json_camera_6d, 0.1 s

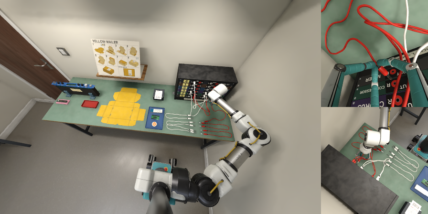R 515 -44 1066, 25 28 93, -45 -82 36, 1, tips 0 -3 200, 11 6 200, -4 3 201. Base. Camera 1857, -1 -50 -86
{"arm": {"position": [0.515, -0.044, 1.066], "rotation": [-0.860, 0.504, 0.080, -0.446, -0.819, 0.362], "gripper": 0.001, "thumb": [0.000, -0.003, 0.200], "index": [0.011, 0.006, 0.200], "middle": [-0.004, 0.003, 0.201]}, "base": [0.000, 0.000, 0.000]}

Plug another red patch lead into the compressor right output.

{"arm": {"position": [0.504, -0.046, 1.072], "rotation": [-0.921, 0.369, 0.126, -0.310, -0.889, 0.336], "gripper": 0.009, "thumb": [0.000, 0.011, 0.194], "index": [-0.005, -0.003, 0.193], "middle": [0.015, -0.009, 0.192]}, "base": [0.000, 0.000, 0.000]}
